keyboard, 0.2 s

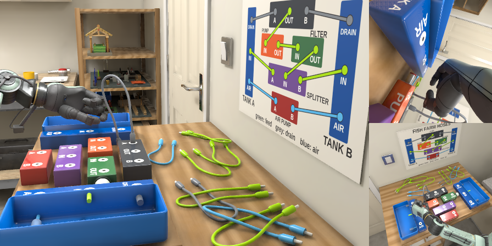R -222 268 1056, 90 35 -27, 28 3 96, 5, tips 22 39 128, 24 74 130, 8 52 89, -13 48 80. Base. Camera 371, 0 25 97, 100 0 0

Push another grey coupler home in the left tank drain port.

> d12 f17 s9 e6 l4 x1
